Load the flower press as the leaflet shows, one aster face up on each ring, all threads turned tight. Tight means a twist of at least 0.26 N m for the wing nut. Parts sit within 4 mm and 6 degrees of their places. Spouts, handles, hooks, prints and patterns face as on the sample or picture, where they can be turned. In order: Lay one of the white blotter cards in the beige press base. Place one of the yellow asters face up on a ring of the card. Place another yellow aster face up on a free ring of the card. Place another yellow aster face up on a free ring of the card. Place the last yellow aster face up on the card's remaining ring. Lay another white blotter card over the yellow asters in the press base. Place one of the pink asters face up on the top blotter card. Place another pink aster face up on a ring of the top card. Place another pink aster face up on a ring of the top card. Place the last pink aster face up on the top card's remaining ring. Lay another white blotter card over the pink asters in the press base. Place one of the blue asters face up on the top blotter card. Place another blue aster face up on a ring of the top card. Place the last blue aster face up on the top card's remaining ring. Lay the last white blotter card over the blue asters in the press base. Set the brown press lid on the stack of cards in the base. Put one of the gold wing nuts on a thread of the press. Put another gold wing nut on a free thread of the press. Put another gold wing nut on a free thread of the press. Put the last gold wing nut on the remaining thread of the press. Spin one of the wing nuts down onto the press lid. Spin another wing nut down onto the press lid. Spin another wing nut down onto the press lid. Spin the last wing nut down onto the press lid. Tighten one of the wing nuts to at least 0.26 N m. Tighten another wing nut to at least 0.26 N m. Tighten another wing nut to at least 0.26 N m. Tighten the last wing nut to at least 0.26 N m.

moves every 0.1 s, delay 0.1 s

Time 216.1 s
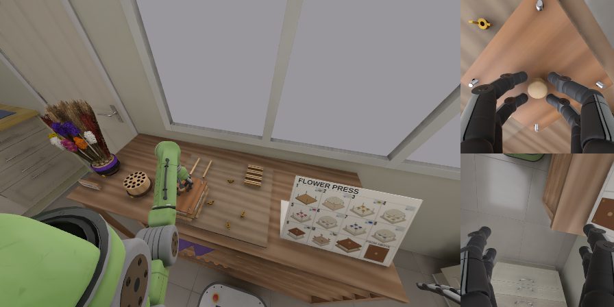C544 R647650245500600500503500600126t518426647i518574647m482574647r482426647e575611233 L442662355499600500413500451027t519521647i518479647m482478647r482522646e452615280

L499484499
L500485499
L499489499
L499494500
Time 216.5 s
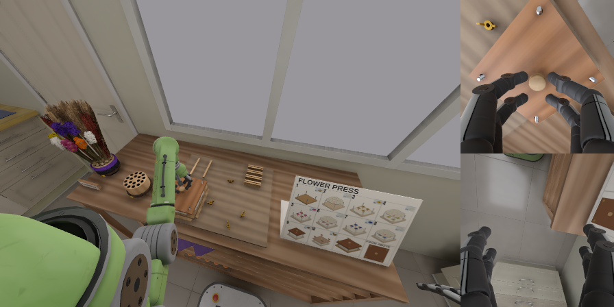C544 R647650245500600500503500600126t518426647i518574647m482574647r482426647e575611233 L442656355499600500413500451026t519521647i518479647m482478646r482521646e452611281

hold
hold
hold
L505500501500498500500
